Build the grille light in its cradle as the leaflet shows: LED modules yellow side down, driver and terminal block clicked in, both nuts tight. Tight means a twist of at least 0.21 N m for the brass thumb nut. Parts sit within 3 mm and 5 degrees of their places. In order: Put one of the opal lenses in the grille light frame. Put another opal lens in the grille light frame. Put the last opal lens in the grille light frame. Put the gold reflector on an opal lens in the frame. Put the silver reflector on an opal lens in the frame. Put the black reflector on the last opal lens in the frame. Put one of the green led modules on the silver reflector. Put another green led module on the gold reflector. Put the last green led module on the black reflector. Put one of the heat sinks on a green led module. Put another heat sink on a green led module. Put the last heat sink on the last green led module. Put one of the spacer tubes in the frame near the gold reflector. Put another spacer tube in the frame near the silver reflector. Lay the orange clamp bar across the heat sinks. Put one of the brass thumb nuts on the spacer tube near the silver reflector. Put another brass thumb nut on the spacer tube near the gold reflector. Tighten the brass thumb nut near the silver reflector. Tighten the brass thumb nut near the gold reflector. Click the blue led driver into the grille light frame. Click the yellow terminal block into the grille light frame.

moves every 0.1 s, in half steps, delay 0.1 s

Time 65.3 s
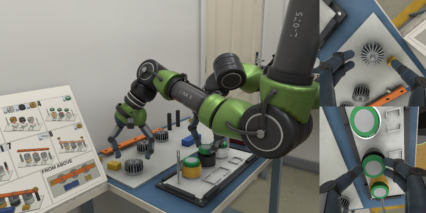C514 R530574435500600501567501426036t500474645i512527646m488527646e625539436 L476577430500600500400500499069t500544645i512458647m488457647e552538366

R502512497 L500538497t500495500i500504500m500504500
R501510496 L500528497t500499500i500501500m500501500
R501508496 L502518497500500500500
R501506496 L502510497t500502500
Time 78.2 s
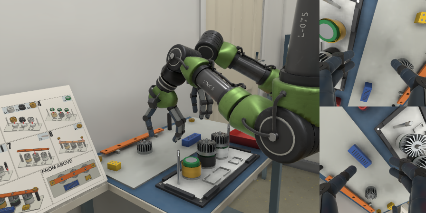C514 R530558476500600499525499403062t500460645i512539647m488539647e614537442 L498567444500600499412500548070t500544646i512457646m488457646e557539363

R444508610502510501500 L439530589
R444510610502510501500 L441532586
R445510608502508501500 L452532571
R445512606502508501500 L466528547
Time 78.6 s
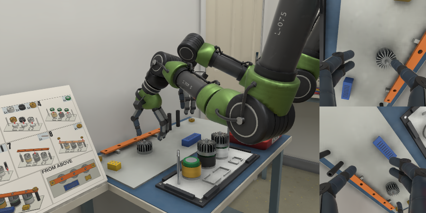C514 R520560496500600499520499402062t500460645i512539647m488539647e601532450 L486572460501600500413501549070t500544646i512457646m488457646e548535378

R446514604502508501500 L483522524
R449518599502510501500
R459520579
R472520554503506502500
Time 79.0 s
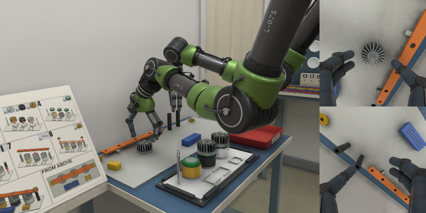C514 R510562516501600499514499401062t500460645i512539647m488539647e590525460 L482576467500600500413500549070t500544646i512457646m488457646e544533384

R485518528
hold
hold
hold
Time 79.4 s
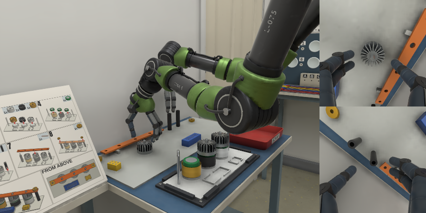C514 R506565523500600500512500401062t500460645i512539647m488539647e586521464 L482576467500600500413500549070t500544646i512457646m488457646e544533384

hold
L500516497t500499500i500502500m500501500
L497530498t500493499i500506500m500506500
L498540496499500502500t500498500i500502500m500502500
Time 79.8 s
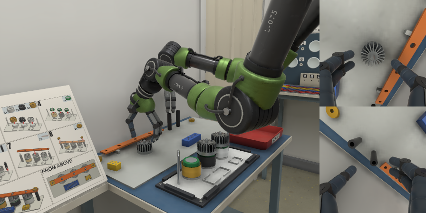C514 R506565523500600500512500401062t500460645i512539647m488539647e586521464 L482577467500600500413500549070t500544646i512457646m488457646e544533384

L498538496t500491499i500507500m500507500
L501528496t500501500i500500501m500500501
L502518497t500501500m500499500
Li500498500m500498500
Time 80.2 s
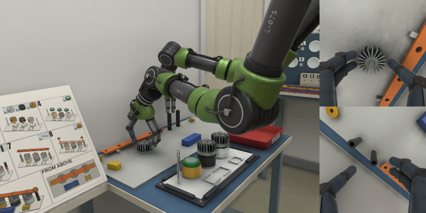C514 R505566523500600500512500401062t500460645i512539647m488539647e586521463 L481583467500600500413500549058t500538645i512463647m488462647e545533383

hold
hold
Lt500496500i500504500m500504500
Lt500488500i500512500m500512500
Lt500495500i500504500m500504500
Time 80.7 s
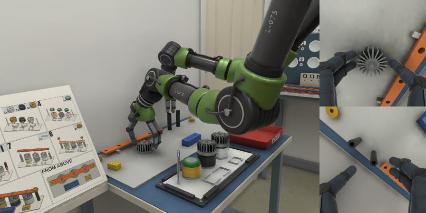C514 R506566523500600500512500401062t500460645i512539647m488539647e586521463 L481584467499600500413500549062t500540645i512461647m488461647e545533383

Lt500498500i500502500m500502500
Lt500496499i500503499m500503499
Lt500488497i500509498m500509498
Lt500482496i500514497m500514497
Lt500482496i500515497m500514497
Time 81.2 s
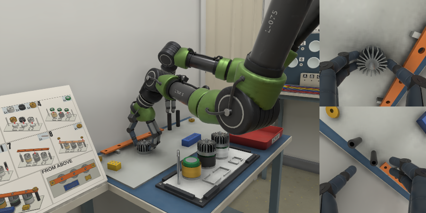C514 R506566523500600500512500401062t500460645i512539647m488539647e586521463 L481584467500600500413500549049t500533645i512467646m488467646e545533383

L500498497m500515497
L501488496i500515497
L504474491
L519460469
L537452448
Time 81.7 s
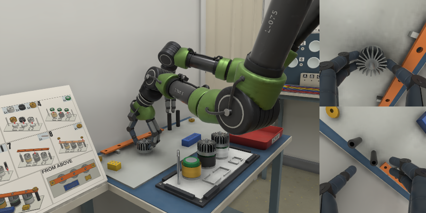C514 R505566523500600500512500401062t500460645i512539647m488539647e586521463 L481582467499600500413500549047t500532645i512468646m488467646e545533383

L552454427
L560460415500500497500
L565468409
L565474409
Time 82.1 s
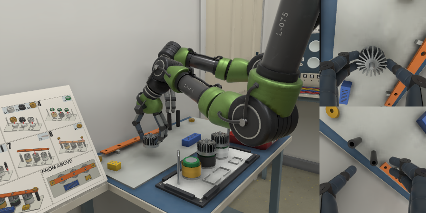C514 R506566523500600500512500401062t500460645i512539647m488539647e586521463 L489574456499600500413499549047t500532645i512468646m488467646e551537373

L566478407
L566482407
L567484405
L566486407
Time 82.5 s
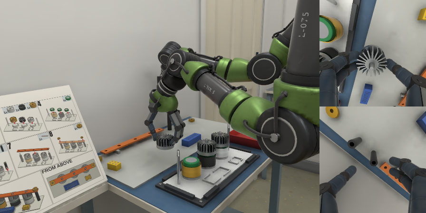C514 R506566523500600500512500401062t500460645i512539647m488539647e586521464 L501570441500600500413500549047t500532645i512468646m488467646e560539358

L566490407
L562494412
L549502431
L532510454
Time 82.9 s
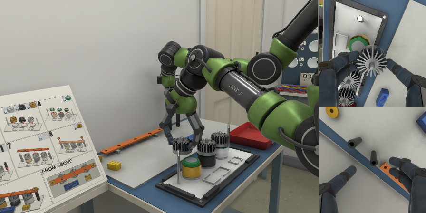C514 R506566523500600500512500401062t500460645i512539647m488539647e586521464 L512567425500600500413500549047t500532645i512468646m488467646e570538342

L516510477
hold
hold
hold
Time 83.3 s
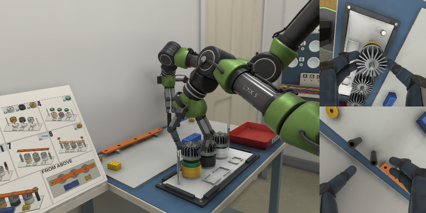C514 R506566523500600500512500401062t500460645i512539647m488539647e585521464 L517568419500600500413500549047t500532645i512468646m488468646e573536335

L501502496
hold
hold
L502504497
hold
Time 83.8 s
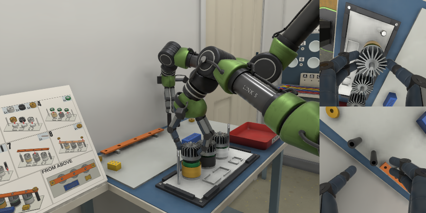C514 R506566523500600500512501401062t500460645i512539647m488539647e586521464 L517568419501600500413501549047t500532645i512468646m488468646e573536335

hold
hold
R501524498t500504501i500496500m500496500 L501508498
R501548498498500499500t500512501i500488500m500488500 L501512498
R502564497t500512500i500488500m500488500 L501516498
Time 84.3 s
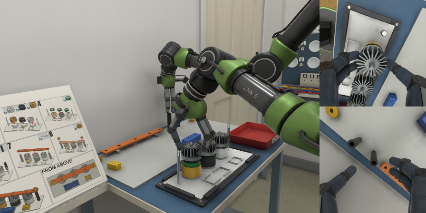C514 R505566523500600500512501401061t500460645i512539647m488539647e586521464 L517569419501600500413501549047t500532645i512468646m488468646e573536335

R502560497t500512500i500488500m500488500 L501516498
R502544497t500508500i500492500m500492500 L501516498
R502524497t500505499i500496499m500496499 L502516497
Rt500503500i500497500m500497500
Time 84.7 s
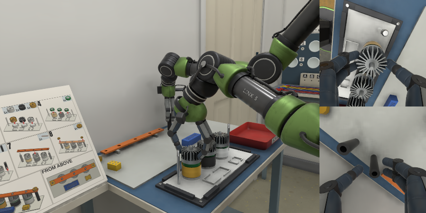C514 R505577524501600499512499401034t500474646i512525647m488525647e586521464 L517571420501600500413501549047t500532645i512468646m488468646e573536335

Rt500503499i500498499m500497499
Rt500509497i500493498m500493498
Rt500501500i500499500m500499500
Rt500505498i500496499m500496499
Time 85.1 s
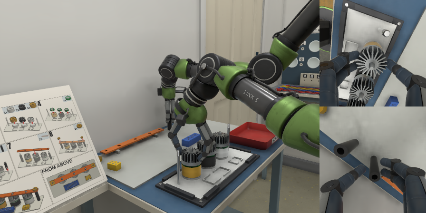C514 R506578523500600500512500401025t500479644i512521646m488521646e586521464 L517572419500600500413501549047t500532645i512468646m488468646e573536334

Rt500498502i500500502m500500502
Rt500503500i500498500m500498500
Rt500497502i500500501m500501501
R502498497t500498501
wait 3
Rt500505500i500495500m500495500 L500504497t500492499i500508499m500507499
Lt500499500i500501500m500501500
Rt500505500i500495500m500495500 Lt500501500i500498500m500499500
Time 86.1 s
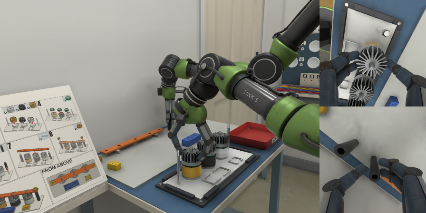C514 R506578523500600500512500401021t500480646i512519647m488519647e586521464 L517572420500600500413501549048t500532645i512468646m488467646e573536334

Rt500505500i500495500m500495500 Lt500503500i500497500m500497500
Rt500505500i500495500m500495500 Lt500504500i500496500m500496500
Rt500503499i500498499m500498499 Lt500506500i500495500m500494500
Rt500506497i500496498m500496498 Lm500496500
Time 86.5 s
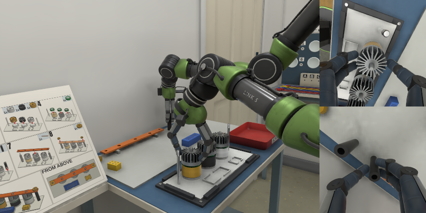C514 R506578524500600500512500401010t500486646i512513647m488514647e586521464 L517573420501600500413501549054t500535645i512464647m488464646e573536334

Rt500510495i500494497m500493497
Rm500492497
Ri500493497m500491496
R502492497m500491497 L502496497
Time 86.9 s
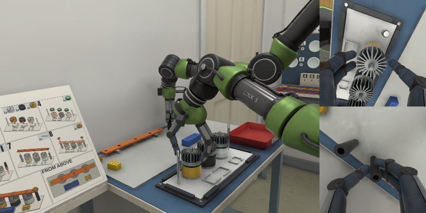C514 R506578523500600500512499401007t500488644i512512646m488513646e586521464 L517573420501600500413501549062t500540645i512461646m488461646e573536334

R501480498t500505498i500495498m500494498 L502484497
R500464486i500496499 L492470487502498501500
R501450464501498498500 L475460465500494500500
R501446430501494498500 L457460440500484500500
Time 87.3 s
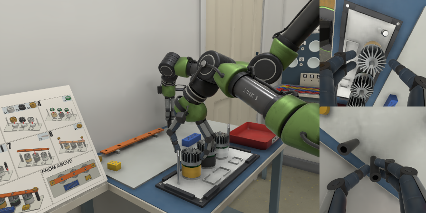C514 R506575523500600500512500401007t500488644i512512646m488513646e586521464 L516570419500600500413500549062t500540645i512461646m488461646e573536335

R501450398500488500500 L442468420500472500500
R503462375500486500500t500506498i500494498m500493498 L434478409500462500500
R503468365500484500500t500508497 L429484406500456500500
R501472364500482500500i500493497m500492497 L429486406500454500500
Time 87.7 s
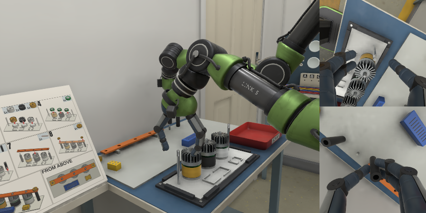C514 R506566508500600500517500402008t500488644i512512646m488513646e589525456 L507564407501600500407501536062t500540645i512461646m488461646e578536336

R500474362498482499500t500509497 L428486405499452502500
R501476361498482499500 L428488405499452502500
R501476361498482499500m500492497 L426488404499452502500
R501476361500482500500 L427490402497452500500
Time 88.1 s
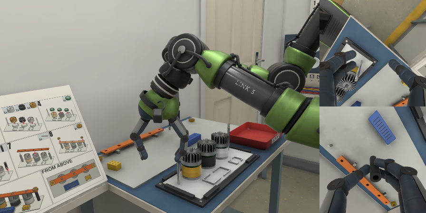C514 R506561484500600500528500404007t500488645i512511646m488513646e594529447 L495561391501600501400501508062t500540645i512461646m488461646e581536343

R501474361500482500500 L427492402497454500500
R501474361498482499500 L428496405497454500500
R501474361498482499500 L429500406499454502500
R500476362498482499500 L439504420499460502500
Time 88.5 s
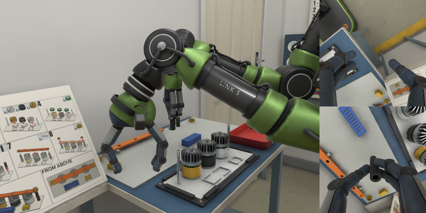C514 R506556460500600501538501408007t500488645i512511646m488513646e596531439 L482559374501600501402501479062t500540645i512461646m488461646e576538351

R500476362500482500500t500507497i500495498m500493497 L457510443499470502500
R502478362500482500500t500508497i500494498m500492497 L475512465497482500500
R502478362500482500500t500507497i500495498m500493497 L490510483
R503482365498482499500t500505498i500496499m500494498
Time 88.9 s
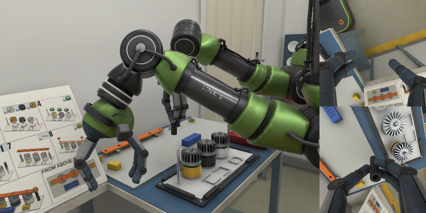C514 R506552436500600501548501412007t500488645i512512646m488513646e595530431 L474560364500600501408501460062t500540645i512461646m488461646e569539354

R501488374498484499500
R501496398498486499500t500506498
R501506430500490500500t500505498
R500510458500492500500
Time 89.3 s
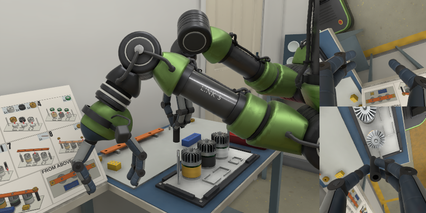C514 R507549414500600500557500418007t500488645i512512646m488513646e593528423 L474560363500600500409500459062t500540645i512461646m488461646e569539354

R499508480500496500500
R501504491
hold
hold
